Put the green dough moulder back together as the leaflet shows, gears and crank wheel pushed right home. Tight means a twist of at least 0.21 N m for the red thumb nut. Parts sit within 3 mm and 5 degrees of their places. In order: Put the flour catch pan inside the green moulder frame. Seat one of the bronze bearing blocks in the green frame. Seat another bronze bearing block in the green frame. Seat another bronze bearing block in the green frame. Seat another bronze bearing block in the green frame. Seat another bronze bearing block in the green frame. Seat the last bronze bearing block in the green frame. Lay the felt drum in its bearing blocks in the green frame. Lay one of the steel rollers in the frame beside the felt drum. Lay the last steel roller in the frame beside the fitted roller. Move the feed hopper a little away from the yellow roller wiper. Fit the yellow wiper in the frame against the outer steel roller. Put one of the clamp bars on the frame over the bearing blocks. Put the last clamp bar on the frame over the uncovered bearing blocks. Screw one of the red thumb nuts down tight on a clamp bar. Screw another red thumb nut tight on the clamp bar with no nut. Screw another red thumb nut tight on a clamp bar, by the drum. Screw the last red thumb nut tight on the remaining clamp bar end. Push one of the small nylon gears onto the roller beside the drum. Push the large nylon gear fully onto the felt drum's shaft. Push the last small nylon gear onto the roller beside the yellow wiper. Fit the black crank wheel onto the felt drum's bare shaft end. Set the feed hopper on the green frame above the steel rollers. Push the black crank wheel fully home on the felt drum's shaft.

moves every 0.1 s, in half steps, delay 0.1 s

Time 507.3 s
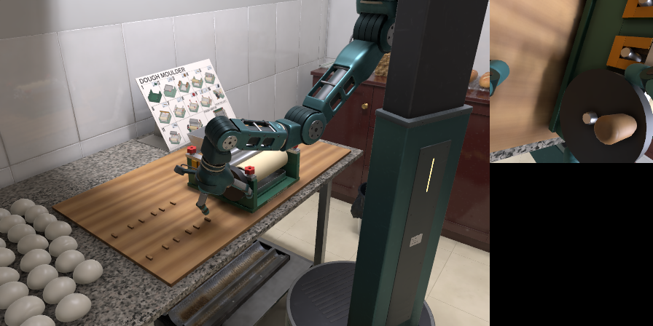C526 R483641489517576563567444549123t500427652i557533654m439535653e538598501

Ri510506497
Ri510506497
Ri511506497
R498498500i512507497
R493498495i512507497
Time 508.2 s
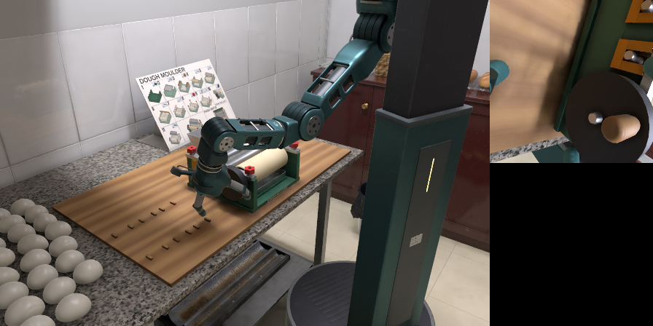C526 R480641486517576563567444549134t500426652i569540651m437536653e534591498

R487500484
hold
hold
hold
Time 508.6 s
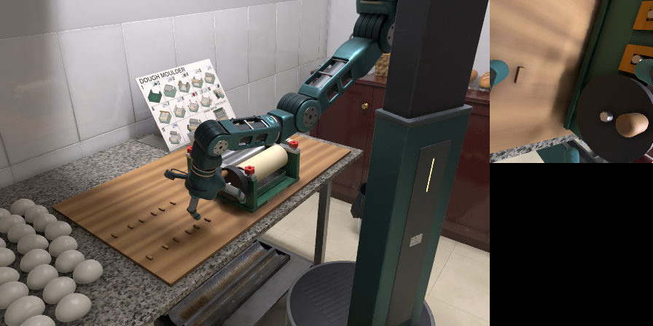C526 R478641483517576563567444549130t500426652i564537652m437536653e532587496

R500498500
R500490500e500492500
R500478500e500478500
R500464500e502466500
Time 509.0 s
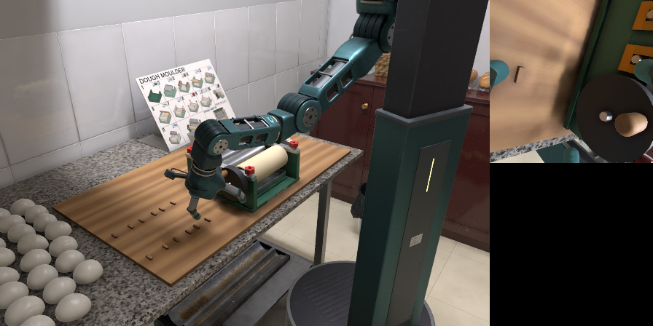C526 R478639483517576563567444549130t500426652i564537652m437536653e532585496

R502454500e502460500
R502446500e502458500
R500452500e500458500
R500462500e500460500
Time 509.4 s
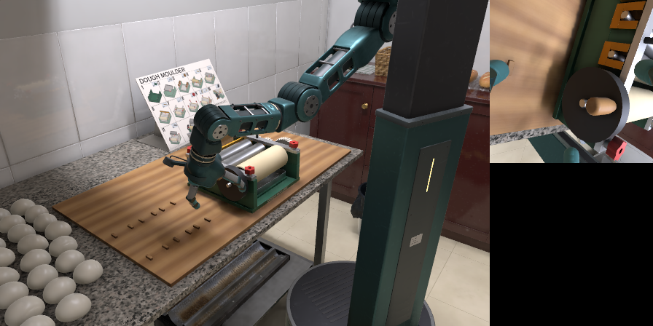C526 R478631483516576563567445549130t500426652i564537652m437536653e533579496

R500462500e500460500
R500458500e500460500
R500460500e500460500
R500462502e500460500
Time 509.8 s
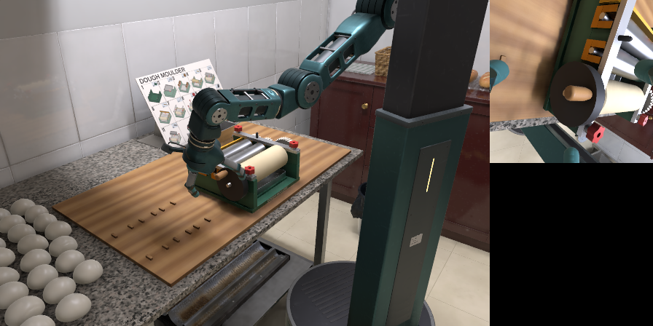C526 R478621483516576563567445549130t500426652i564537652m437536653e532568496

R500460502e500460500
R500460500e500460500
R502460500e500460500
R502460500e500458500
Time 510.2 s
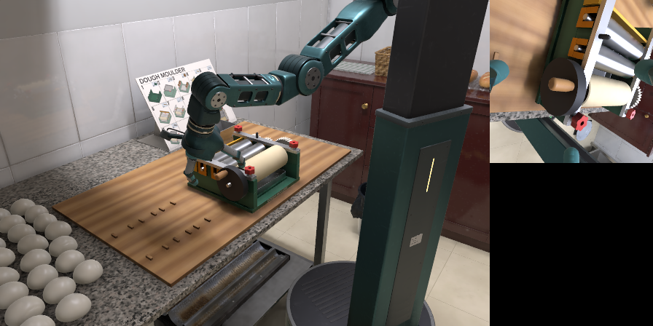C526 R478613483517576563567445549130t500426652i564537652m437536653e532562496

R500458500e500456500
R500458500e500458500
R500462500e500460500
R500472500e500460500
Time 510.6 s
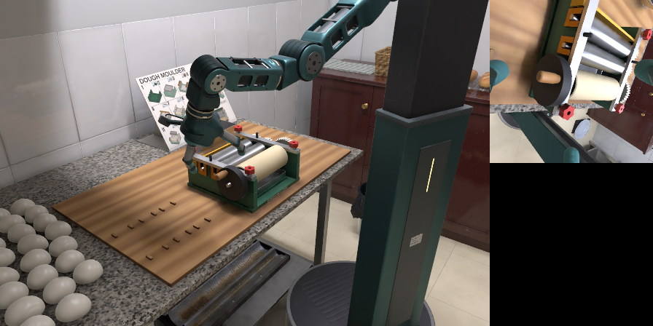C526 R478604483516576563567445549130t500426652i564537652m437536653e532553496

R500486500e500474500
hold
hold
hold
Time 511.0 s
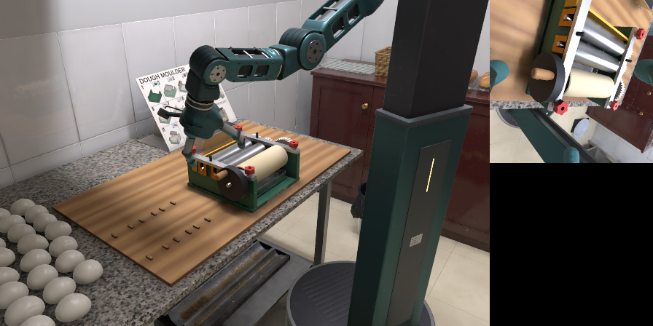C526 R478601483517576563567444549130t500426652i564537652m437536653e533547496

hold
R496498513504488497500t500496500i503502500m496502500
R491498526508472490500t500491500i508504500m491505500
R485498541513456485500t500491500
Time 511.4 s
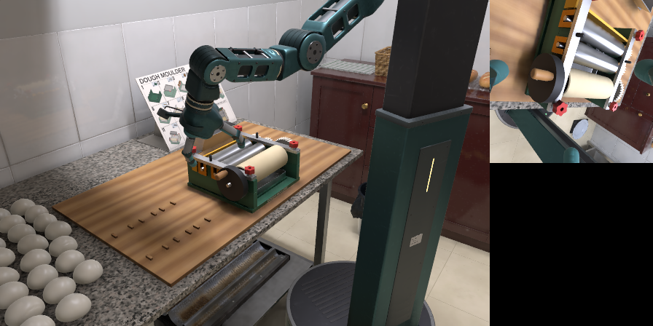C526 R477601484515575564565444551132t500425652i565538652m436537653e533548496

R479496551515446483500
R477498559518438478500
R475498562520436476500
R475498562520434476500
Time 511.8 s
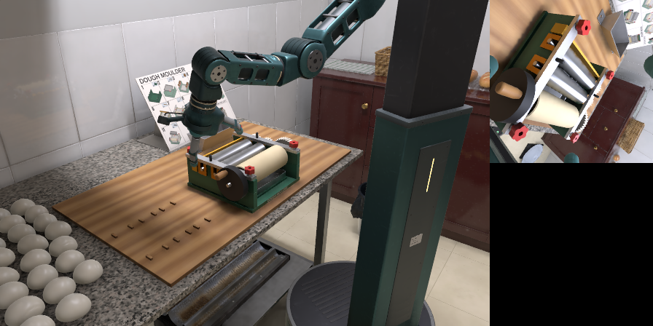C526 R473600495498567574535431563148t500416652i572542652m428542653e534554501

R475498560520434478500
R475500560522434477500
R475502562522436477500
R475506562522436476500
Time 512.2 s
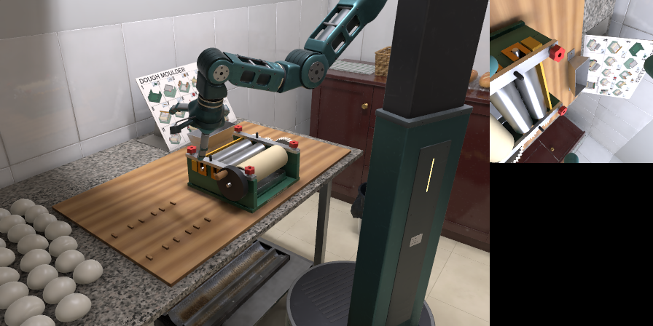C526 R467600508471558576491419558148t500416652i572542652m428542653e538563508

R477508559522434476500
R479510559522434476500
R481514561522436476500
R485516562520436476500
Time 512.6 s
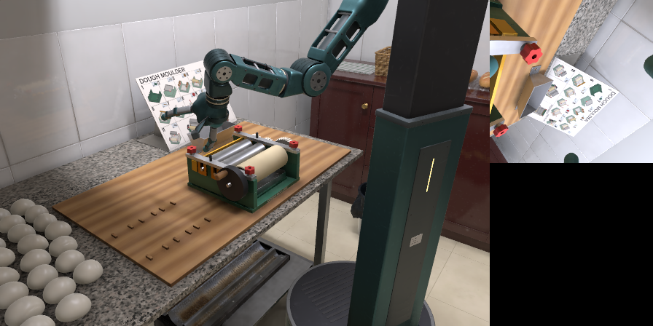C526 R461601520446555564454417532148t500416652i572542652m428542653e542570517

R489516559520436476500
R493518558519434474500
R497518560519436472500
R503518558517436470500
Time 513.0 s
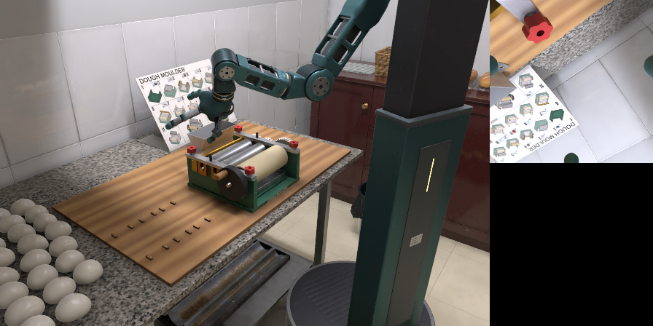C526 R458605533431558542433426493148t500416652i572542652m428542653e547576527

R507518556516436468500
R511518557516438468500
R515518558514438469500
R517518558514436467500
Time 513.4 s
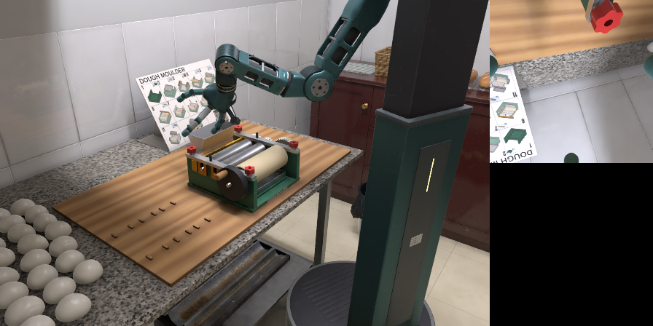C526 R460610546433573514433448448148t500416652i572542652m428542653e549579537

R519516557514436467500
R521516559514436469500
R522518563515436471500
R521518565515436473500
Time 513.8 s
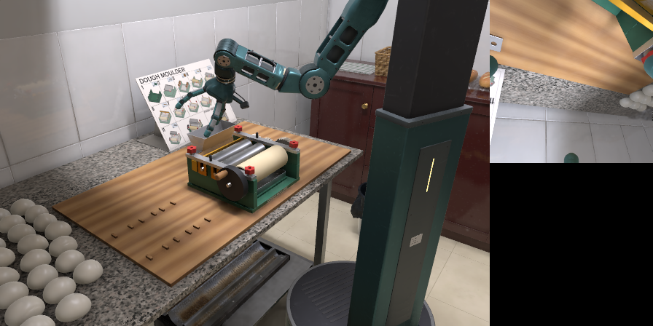C526 R464613557447585496452466420148t500416652i572542652m428542653e549579543

R519520568515434473500
R518524572516434475500
R515528579516434479500
R510532584517432483500
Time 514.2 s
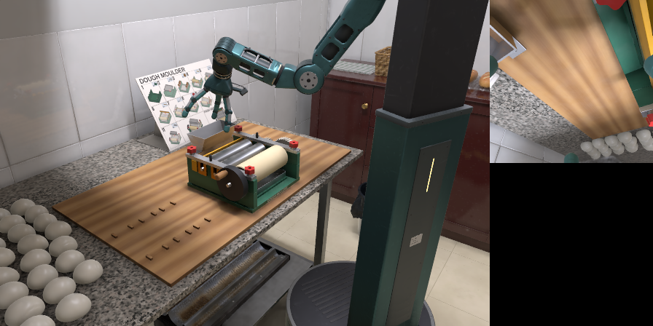C526 R469618571471594485491481402148t500416652i572542652m428542653e547577550

R506536586518432486500
R516546615526428485500
R502500510496502503500t500501501i494496503 B500500500
Rt500501500i495497502
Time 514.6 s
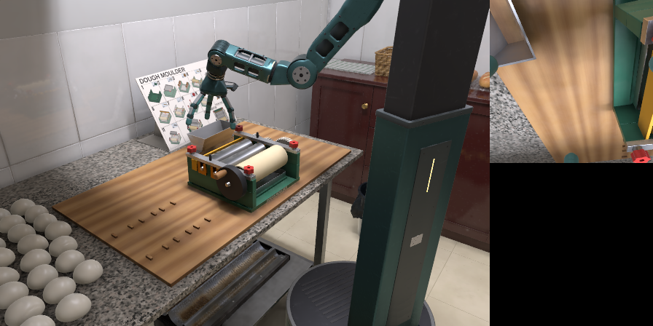C526 R468622577484597483516486402148t500416652i576544651m428542653e543574555

R498498500497490507500i493496503
Ri491495504
Ri490494504
Rt500502500i493496503m501499500
